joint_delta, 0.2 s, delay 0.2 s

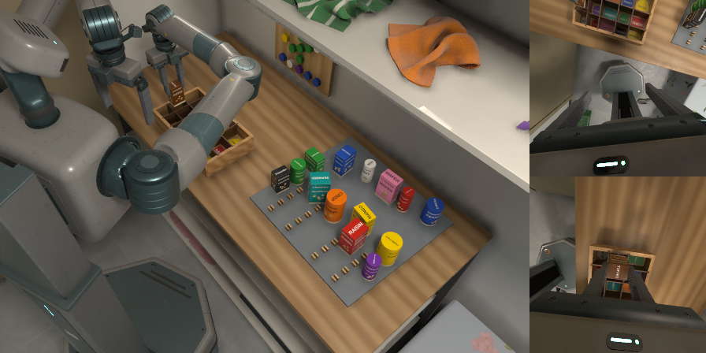R joints 83 1 -83 81 -99 96 13, 591 113 144, 0 0 -100, 92 -39 0, 46. L joints 110 11 -71 136 -60 90 -51, 284 12 339, 0 0 -100, 0 -100 0, 128. Torso joints 688. Base. Camera -333 -711 1177, 55 28 -79, 46 -89 0

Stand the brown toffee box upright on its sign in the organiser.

R461500471489466463492497 B500500500
